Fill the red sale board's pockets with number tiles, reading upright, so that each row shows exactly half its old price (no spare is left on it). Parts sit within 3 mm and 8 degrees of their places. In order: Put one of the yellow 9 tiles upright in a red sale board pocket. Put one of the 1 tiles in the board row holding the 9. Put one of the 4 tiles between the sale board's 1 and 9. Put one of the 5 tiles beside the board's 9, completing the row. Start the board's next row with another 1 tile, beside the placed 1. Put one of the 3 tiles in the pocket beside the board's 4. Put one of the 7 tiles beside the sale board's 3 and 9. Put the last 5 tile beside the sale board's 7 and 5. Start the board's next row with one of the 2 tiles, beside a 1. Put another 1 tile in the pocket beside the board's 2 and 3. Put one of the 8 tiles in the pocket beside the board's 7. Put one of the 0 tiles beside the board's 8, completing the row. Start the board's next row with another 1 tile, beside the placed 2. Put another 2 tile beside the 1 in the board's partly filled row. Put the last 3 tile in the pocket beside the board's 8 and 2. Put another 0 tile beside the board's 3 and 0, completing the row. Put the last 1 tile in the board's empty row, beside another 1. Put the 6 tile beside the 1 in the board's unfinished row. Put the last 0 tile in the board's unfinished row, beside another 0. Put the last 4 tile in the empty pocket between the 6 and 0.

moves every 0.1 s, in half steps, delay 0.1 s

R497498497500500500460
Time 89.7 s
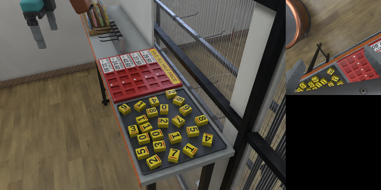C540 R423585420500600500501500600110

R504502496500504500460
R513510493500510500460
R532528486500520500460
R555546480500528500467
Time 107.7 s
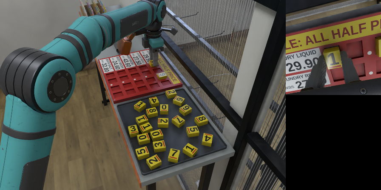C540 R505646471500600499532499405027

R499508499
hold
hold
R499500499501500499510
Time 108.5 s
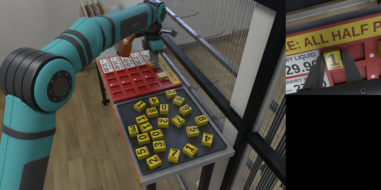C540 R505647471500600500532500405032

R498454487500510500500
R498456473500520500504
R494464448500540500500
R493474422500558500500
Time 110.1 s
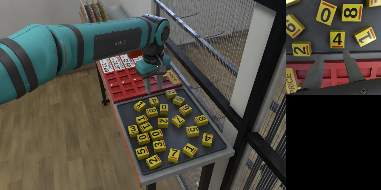C540 R503641415499600500408499460036

R496510472499528499500
hold
hold
hold
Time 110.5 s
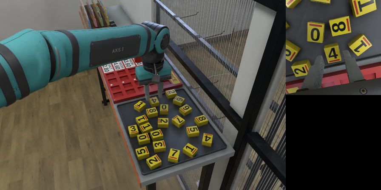C540 R502643412500600499404500471036

R499496499
R499498499
R499510499
R500522500
R499526499
R499522499
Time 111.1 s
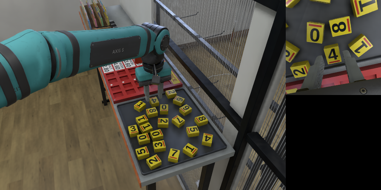C540 R503645412500600499404500471036

hold
hold
hold
R499498499500500500464
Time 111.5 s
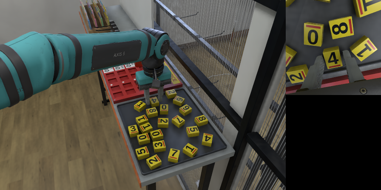C540 R503648412500600499404500471036

hold
hold
hold
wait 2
R499478499
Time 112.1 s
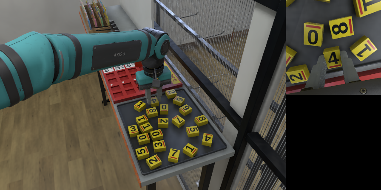C540 R503648412500600499404499471027

R499460499501498499500
R500444503501496499500
R499446510500488500500
R502458530500470500500
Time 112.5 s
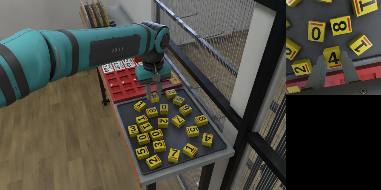C540 R503640412500600500405500468027

R504472551500450500500
R508486568500436500500
R509494575500430500500
R508496579500428500500
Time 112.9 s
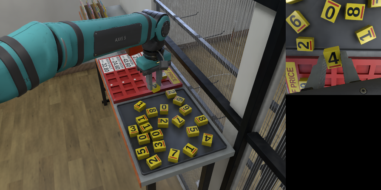C540 R504637423500600499422500438027

R508498579500428500500
R510498580501428501500
R510498580501428501500
R508496579500428500500
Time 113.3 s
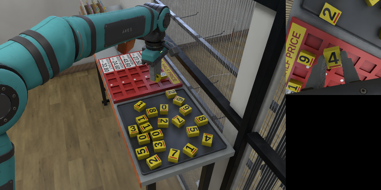C540 R506637438500600500457500410027

R508498579500430500500
R508500579501430499500
R508506579500430500500
R506516572500430500500
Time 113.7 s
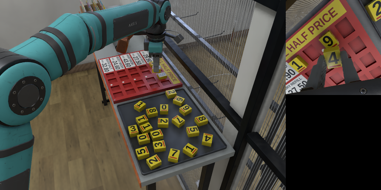C540 R507638452500600500500500400027

R508526562500436500500
R506530541501454499500
R502528521501474499500
R497516506
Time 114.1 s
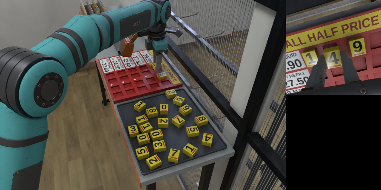C540 R508643461500600500531499405027

hold
hold
hold
R500500497
R500504497
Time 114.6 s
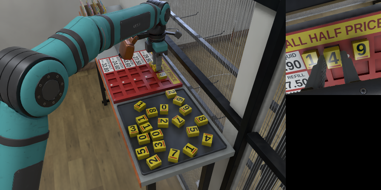C540 R508644461500600500532500405027

R500508497
R499508499
R499508499
R499506499
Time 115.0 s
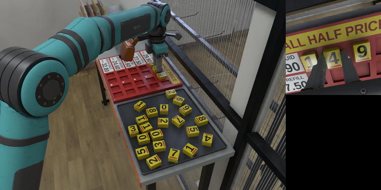C540 R508646461500600500532500405027

hold
hold
R499500499500502500510
R499500499500502500505
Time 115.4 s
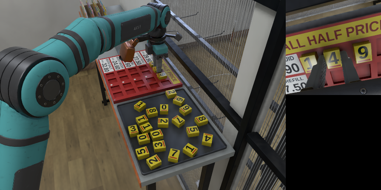C540 R508647461500600500531500405037

R499496499
R497480497
R498464496
R501456484500508500500
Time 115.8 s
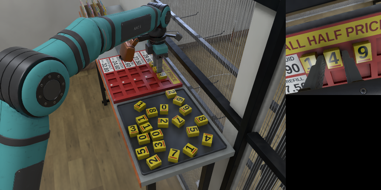C540 R508645461500600500531500405032

R506458467500520500511
R515466434500540500500
R522476403500556500500
R529484379500568500500
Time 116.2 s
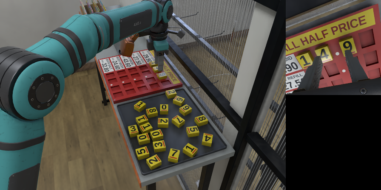C540 R511639452500600500511500401043

R530492372500570500500
R531496370500572500500
R530498372500572500500
R529496370500572500500
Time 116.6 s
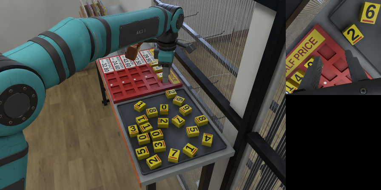C540 R517639429500600500467500406043

R530496369500570500500
R530496369500570500500
R531498370499570499500
R530498372499572499500
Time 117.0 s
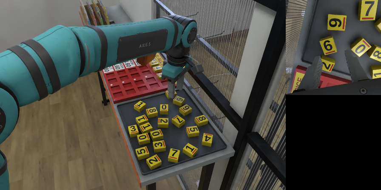C540 R523639406499600500430500429043

R530502372499572499500
R530508372500572500500
R527514377500568500500
R521516402499558499500
